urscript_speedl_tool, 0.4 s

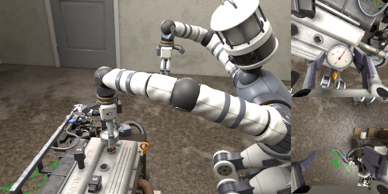R 105 455 1113, 0 100 0, -13 0 -99, 120. L -124 530 703, 0 100 0, -29 0 96, 78. Camera 1167, 1 46 89, 100 -1 0

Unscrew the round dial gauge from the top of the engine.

speedl(in_tool([0.000, 0.000, 0.000, 0.00, 0.00, 0.00]), a=5) # right
rq_move(0) # right
speedl(in_tool([-0.001, 0.000, 0.001, 0.02, 0.01, 1.11]), a=5) # left
rq_move(135) # left
